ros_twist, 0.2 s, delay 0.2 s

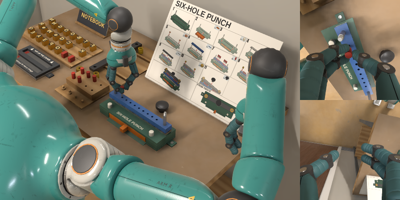R 381 -413 213, 0 0 -100, -25 97 0, 40, tips 0 -29 146, 12 28 146, -12 28 146. L 430 75 104, 0 0 -100, 92 -39 0, 2, tips 0 11 145, 12 -9 146, -12 -8 147. Base. Camera -252 -721 909, 55 54 -64, 71 -71 1

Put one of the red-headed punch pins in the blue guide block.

right_twist: {linear: {x: 0.000, y: 0.000, z: 0.000}, angular: {x: 0.00, y: 0.00, z: 0.00}}
right_gripper: {position: 0.040}
right_thumb: {thumb_x: 0.000, thumb_y: 0.000, thumb_z: 0.000}
right_index: {index_x: 0.000, index_y: 0.000, index_z: 0.000}
right_middle: {middle_x: 0.000, middle_y: 0.000, middle_z: 0.000}
left_twist: {linear: {x: 0.005, y: -0.001, z: -0.016}, angular: {x: 0.00, y: 0.00, z: 0.00}}
left_gripper: {position: 0.000}
left_thumb: {thumb_x: 0.000, thumb_y: 0.000, thumb_z: 0.000}
left_index: {index_x: 0.000, index_y: 0.000, index_z: 0.000}
left_middle: {middle_x: 0.000, middle_y: 0.000, middle_z: 0.000}
cmd_vel: {linear: {x: 0.000, y: 0.000}, angular: {z: 0.00}}
